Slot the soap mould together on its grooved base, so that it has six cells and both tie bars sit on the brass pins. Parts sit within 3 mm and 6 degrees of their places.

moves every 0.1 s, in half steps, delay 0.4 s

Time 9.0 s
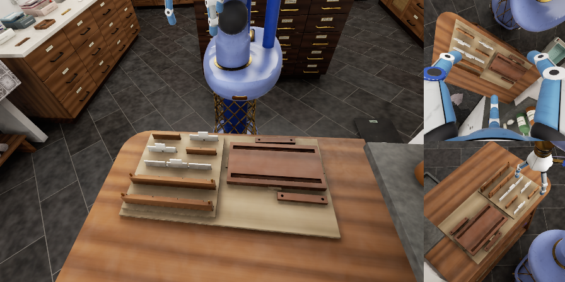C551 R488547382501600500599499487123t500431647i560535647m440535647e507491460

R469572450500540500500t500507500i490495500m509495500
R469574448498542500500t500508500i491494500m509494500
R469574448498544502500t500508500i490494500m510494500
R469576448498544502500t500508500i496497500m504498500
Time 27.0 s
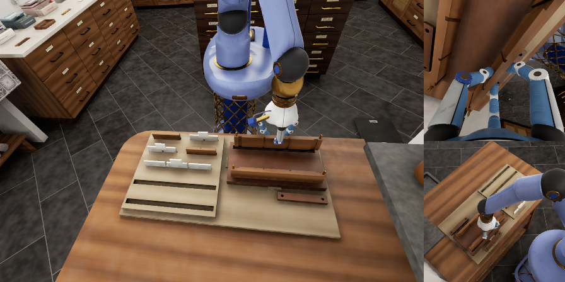C551 R538628354504600500512500599032t500490647i526516646m473515646e513506406

R492506502
R494508500502500502500
R498510500t500501498i500499498m500495498
R500512500500500502500i499498498m500493497
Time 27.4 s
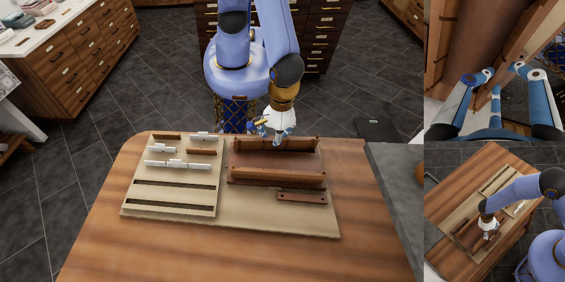C551 R537630354505600500511499599032t500492649i527517648m474520648e512507404

R502514500500500504500m499490496
R504512500t500504498i499497499m499489497
Rt500507498i500497501m498489499
R502504500t500511497i500498502m497490502
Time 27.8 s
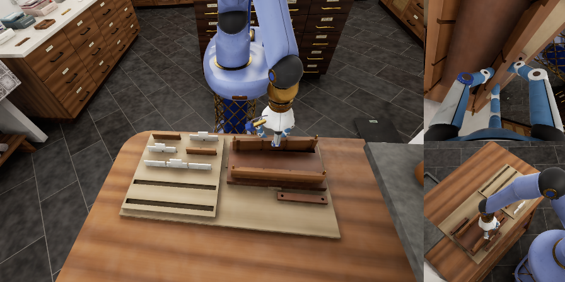C551 R536631354505600501510499599031t500491647i526516647m474518647e512508404

hold
hold
R502498498t500503498i500501500m500500501
R502490498t500505496i500501498
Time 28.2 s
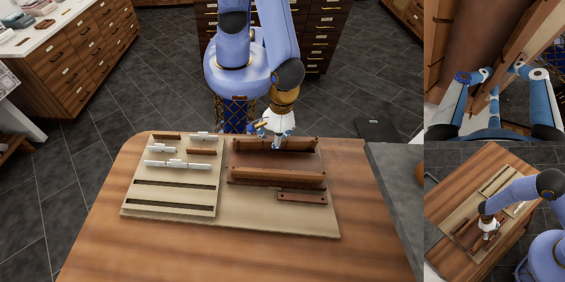C551 R536633355503600501510499599031t500488647i526514645m475514644e513509403

R500482500t500507495i501500498
R498478502t500509494i502497498m500498499
R500486500498504502500t500509495i502495499m500496498
R500492498496506502500t500509495i502492499m500493497e515494511
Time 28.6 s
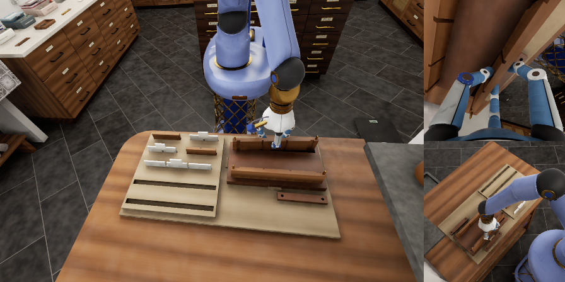C551 R537633354503600501510499600031t500490648i526516647m473515647e513509403

R500494498494506502500e515492513
R500494500494506502500
R500498500496504502500
hold
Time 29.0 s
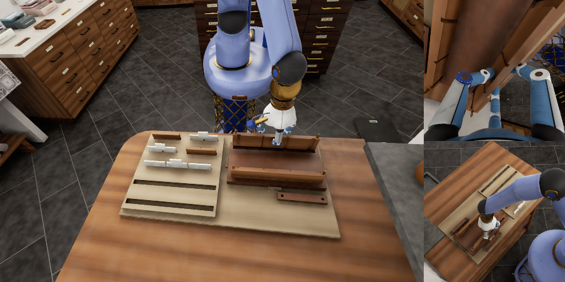C551 R537629354503600500511500599032t500492645i526518646m474518647e513507405

hold
R500498500
hold
R500504500504500496500
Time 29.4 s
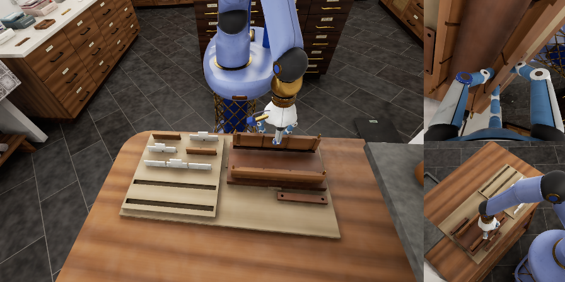C551 R537629354501600496515504599031t500492646i527516646m474518645e516506407

R500510498508500492500
R500512496513500491500
R502512496513500491500
R502512500
R500510500
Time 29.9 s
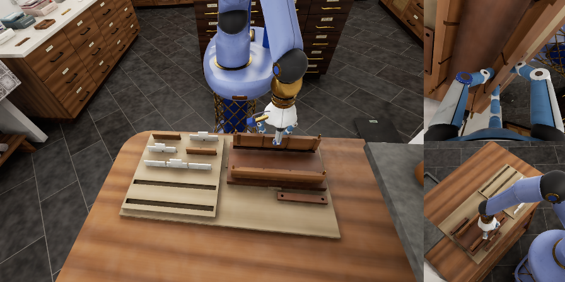C551 R537629354503600498515501599031t500492646i527516646m474518645e515506407

R496508502
R492506502
R492506502
R496506500
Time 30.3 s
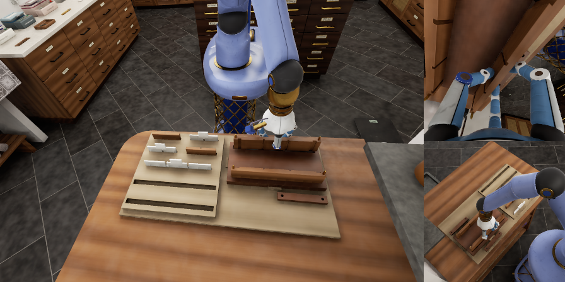C551 R537632354508600505515494599031t500492646i527516646m474518645e512509402

R498508500500500502500t500501502i499498502m500496502
R498508500500500504500i499497504m501494503
R500508500t500503502i498496503m502492503
R504506500500500502500t500506499i499495502m503491501
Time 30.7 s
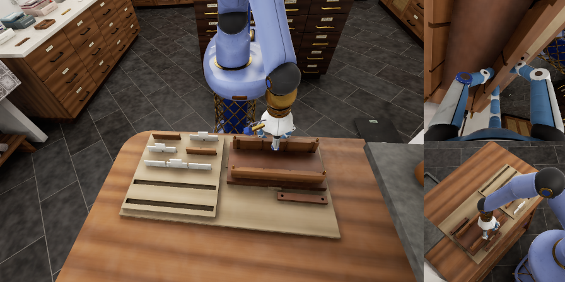C551 R536634354508600505515494599031t500492646i526516645m474517645e511510401

Rt500508497i499495500m503491499
Rt500511493i500495496m503491495
hold
hold
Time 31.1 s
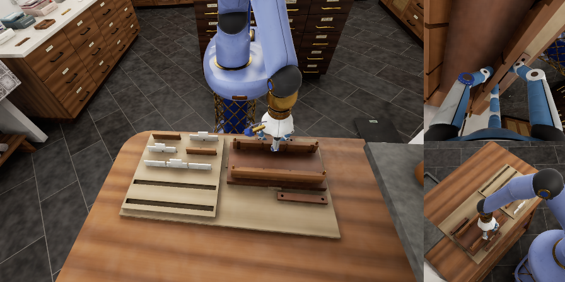C551 R536635354506600504515495599032t500489649i526515649m474516649e513511400

Rt500504496i500500498m499500498
Rt500506495
Rt500508495i499500500m498499499
R500500502t500509495i499498501m499497500
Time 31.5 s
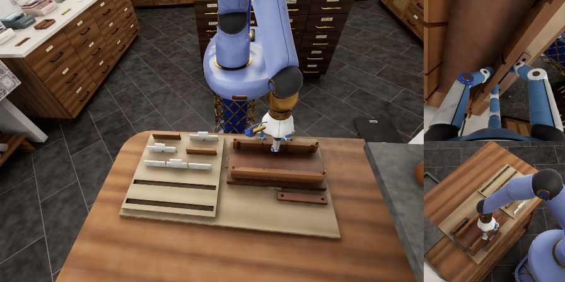C551 R537636354505600505515495599031t500490648i526515647m474515647e513511400

Rt500509496i499496501m499494500
Rt500510497i500494501m500491501
hold
hold
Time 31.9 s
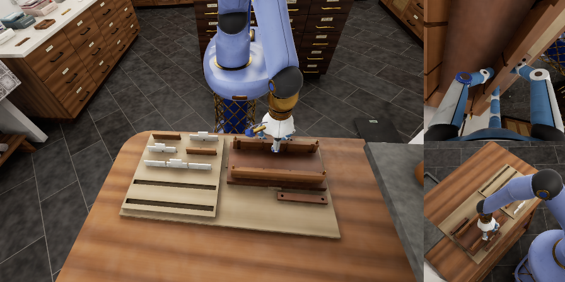C551 R537636354505600505515495599032t500491646i526517646m473518646e513511400

Rt500500499i500499499m500499499
Ri500500499m500501499
Rt500500499i501501500m499501499
Rt500499499i502501500m498501500
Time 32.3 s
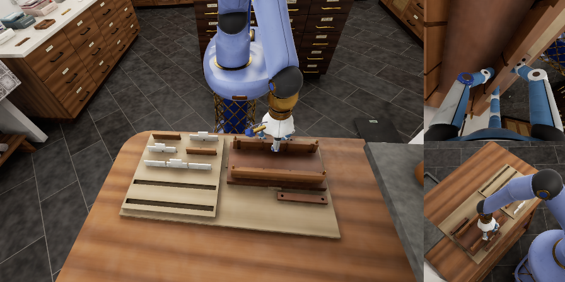C551 R537636354505600505515495599031t500492647i526517648m473517648e513511400

R500496500t500498499i503501500m497501500
R500494500t500498500i503501500m496501500
R500488500t500487500i507503500m492503500
R500478500t500477501i511505500m488505500
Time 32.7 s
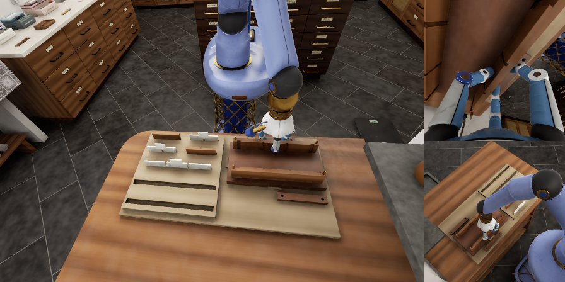C551 R537636354505600505515495599034t500490647i526518647m473519647e513511400

R500458500t500474500i514506499m486507500
R498442500t500482500i509504499m490504500
R486448501i503501499m496501499
R468464502i499499500m501499500
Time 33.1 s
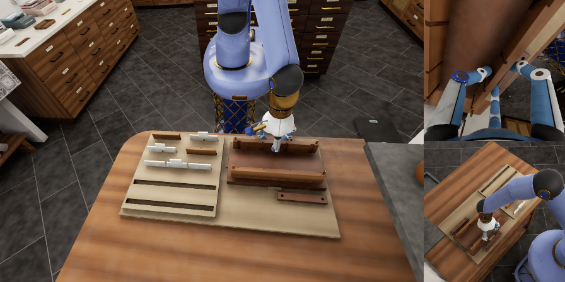C551 R537634354505600505515495599046t500482647i531520647m467520647e513511401

R434482502500500502500i497498500m503498500
R400494500500498504500i496498500m504498500
R376498501498498504500i496498500m504498500
R362500502498500504500i496498500m504498500e435498516
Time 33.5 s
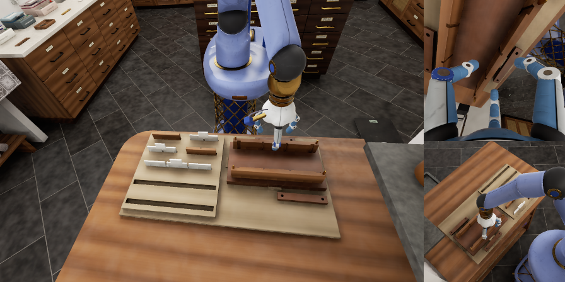C551 R535624354505600504515495599076t500460647i541524646m457525647e511506407

R358502504498500504500m504498500e415506515
R360506504498498504500m504498500e407512515
R372520502498498504500e407522509
R392534502498500504500e414530503
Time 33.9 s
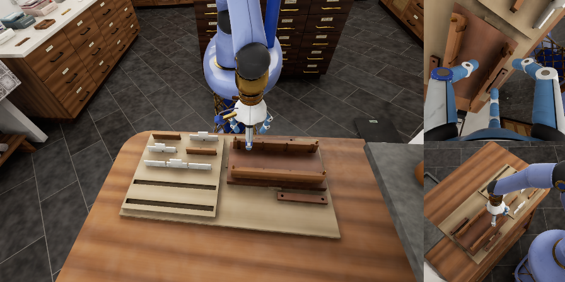C551 R512622354504600503514497599070t500459647i537522647m461523647e504504410

R426534502e436528500
R462524500e462520500
R488512499e482510499
R498504500
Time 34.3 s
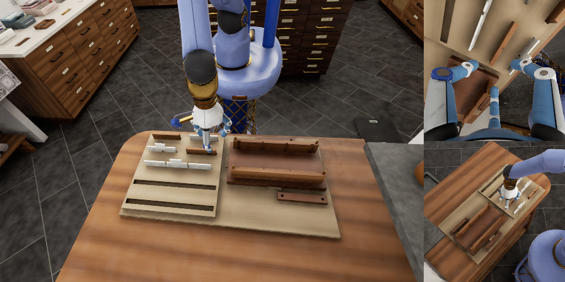C551 R484625354502600501514498599066t500459647i536521647m464521647e485506413

hold
hold
hold
hold
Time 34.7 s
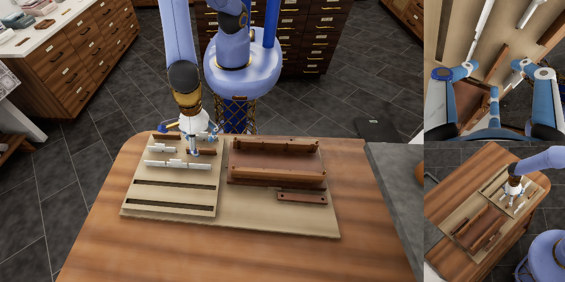C551 R476630354501600501514499599066t500459647i536521647m465521647e474511413

hold
R500498498
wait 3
R502506500
R502514500e488508497
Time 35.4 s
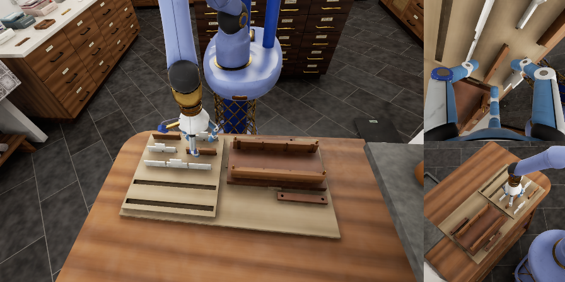C551 R476630354501600501514499599066t500459647i536521647m465521647e474511413

R502528500e478518493
R500538500e475524488
R500532500e479520491
R500518500498500500500e484512495
R500508500e492506500
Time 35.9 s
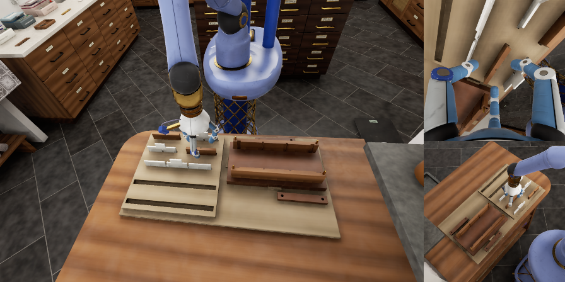C551 R477631354501600501514499599066t500459647i536521647m465521647e474512412

hold
hold
hold
Rt500511500i491494500m509495500
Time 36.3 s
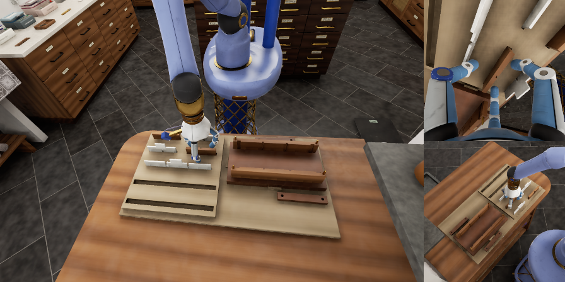C551 R477637354501600501514499599066t500459647i536521647m465521647e469516410

Rt500513504i489493500m511494500
Rt500514504
Rt500516501
Rt500521497i498499500
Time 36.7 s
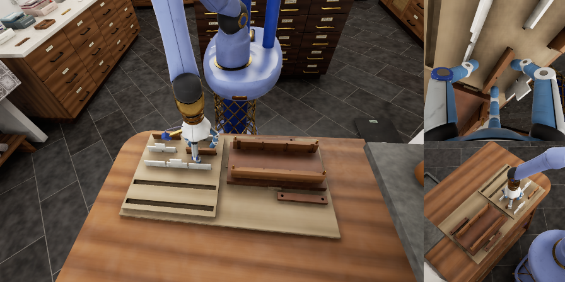C551 R477638354501600500514500599065t500460647i535521647m465520647e469517410

hold
hold
Rt500503499
Rt500503498m500499500
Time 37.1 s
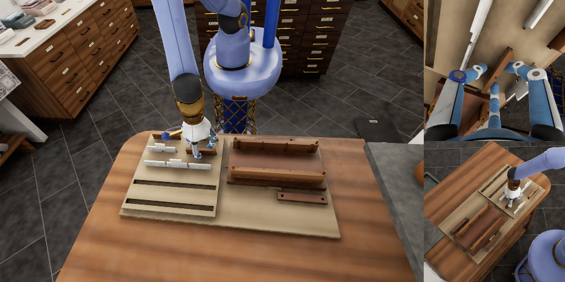C551 R477638354501600500514500599036t500479650i525514647m475515647e469517410

Rt500504497m499498500
Rt500505496m499497499
Ri500498500m499496499
Rt500505497i500497499
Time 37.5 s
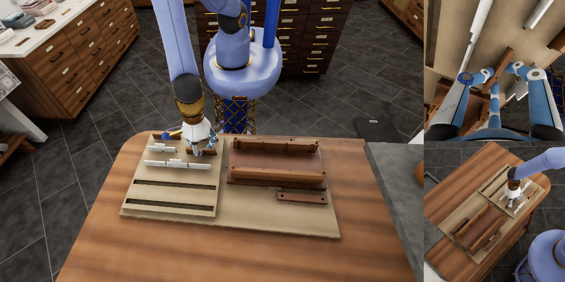C551 R477638354501600500514500599028t500491648i525515647m476515647e469517410

R500494500t500505499i500496499m500495499
R500484500
R500462502
R500440500
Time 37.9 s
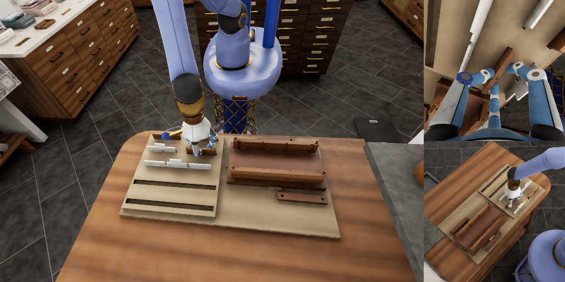C551 R477638354501600500514500599028t500492645i524515647m475515646e469517410

R504428498500506500500
R510428497500516500500
R524442493500538500500
R541462488500560500500
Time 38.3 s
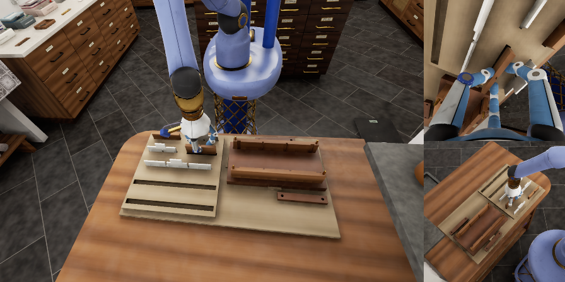C551 R477632354501600500514500599027t500492647i524515646m475514646e469515412

R553482481502580500500
R561494478500592498500
R565498478500598498500
R563500480500598500500
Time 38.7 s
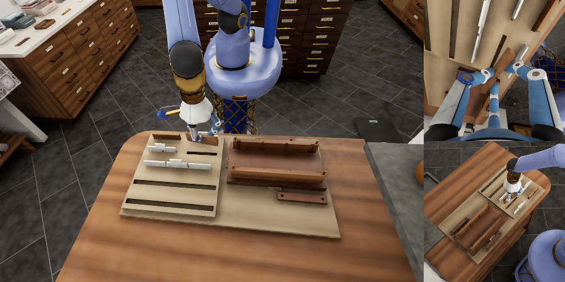C551 R481618353500600499533500594027t500492647i524515646m475514646e475508418

R563500480500596500500
R559498481498588500500
R547498485498572500500
R533500490500552498500
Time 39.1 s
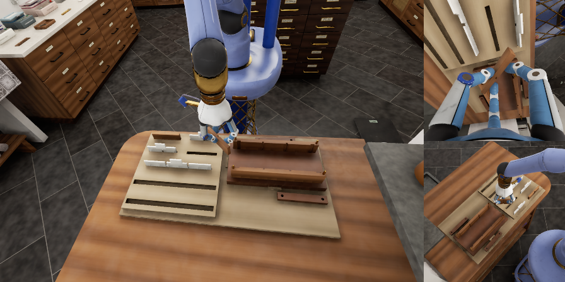C551 R494617349501600500585499552027t500492647i524515646m475514646e485506414

R516508495500530498500
R506516498
R502520500500502500500
R500516500
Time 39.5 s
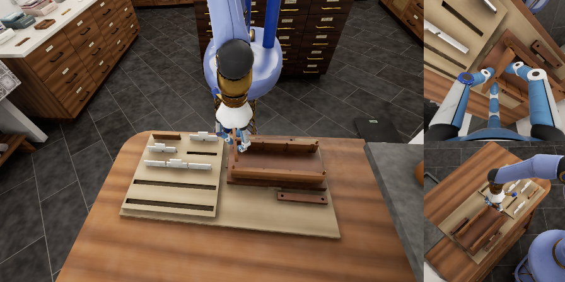C551 R505617345500600500600500496027t500492647i524515646m475514646e494505410

R500510500
hold
hold
hold
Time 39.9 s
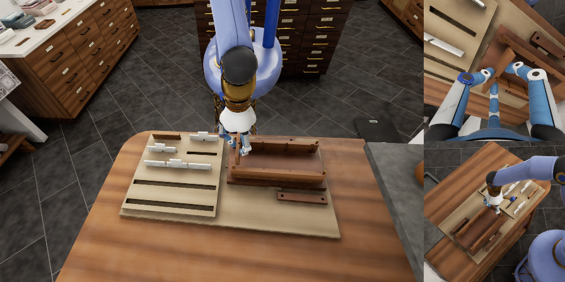C551 R506620345501600500599499486027t500492647i524515646m475514646e496507408

R502502500502498508500
R504506502503498514500
R504510500501498512500
R502510500
R500510500
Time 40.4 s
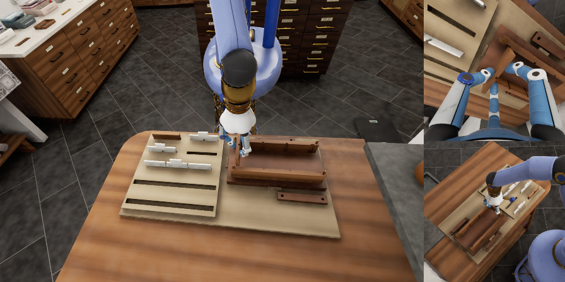C551 R506621345501600500599499487027t500492647i524515646m475514646e496507407

R500510500
R500510502
R500510502
hold
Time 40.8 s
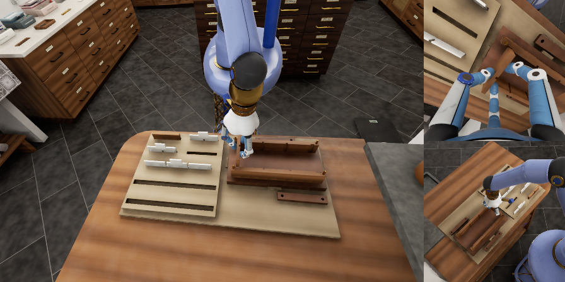C551 R507623345493600501599507488027t500492647i524515646m475514646e499508405

hold
hold
R500506500
R500512500
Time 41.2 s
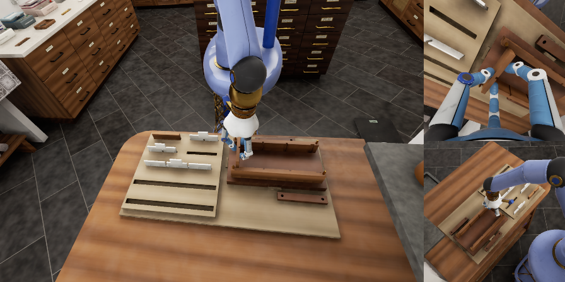C551 R507625345493600501599507488027t500492647i524515646m475514646e499509404

R500514500
R500514500
R500522500
R500526500500498502500
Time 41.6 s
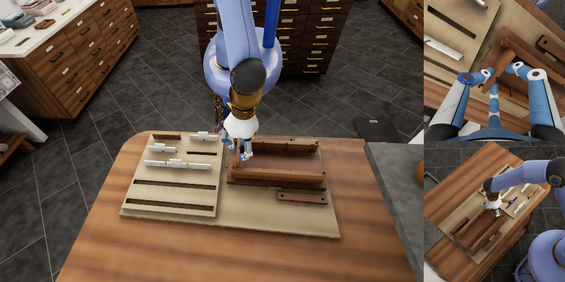C551 R507627345493600501599507488027t500492647i524515646m475514646e499509404

R500522500
R500514502500500500500
hold
hold
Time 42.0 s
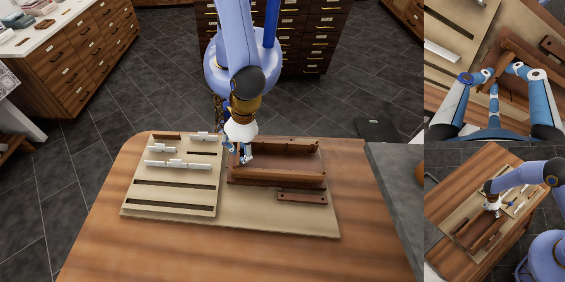C551 R507631345493600501599507488027t500492647i524515646m475514646e499511402

R500500500
hold
Rt500500499i500500501m500501500
Rt500500499i500500501m500501500
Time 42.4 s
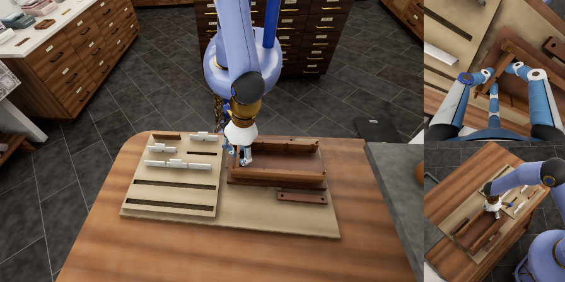C551 R507633345493600501599507488027t500492647i524514646m475514646e499512400

R500498500t500499500i501500500m499500500
R500496500i501500499m498500500
Rt500498500i502501499
R500496500t500498500i503501500m497501500
R500496500t500493500i506503500m495503500
R500490500t500483500i510505500m490506500
R500480500t500476499i513507500m487508500
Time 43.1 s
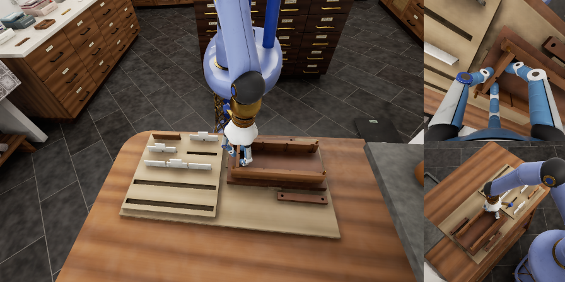C551 R507633345493600501599507488030t500490647i525515647m474515646e499512400

R500464500i509505500m491506500
R498450502500502500500t500490500i504502500m496503500
R490458505500508500500i499499500m501500500
R475474513500518498500i497498500m503498500
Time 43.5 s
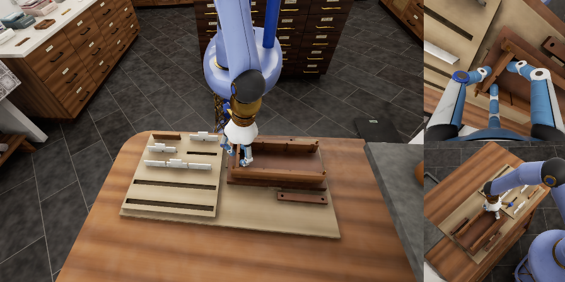C551 R507632345493600501599507488043t500482647i530518646m469517646e499512401

R444488527500540498500i496498500m504498500
R416496539500560498500i496498500m504498500
R393498550500574496500i496497500m504498500
R383500555498584496500i496498500m504497500
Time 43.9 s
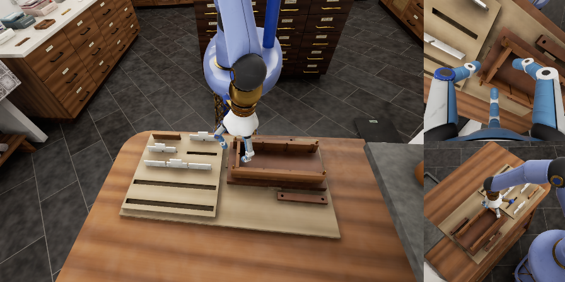C551 R506623346493600501599507486067t500464647i538522646m461522646e499508406

R378500559498588496500m503498500
R378500559498588498500
R378502557496588498500
R385508555496584500500
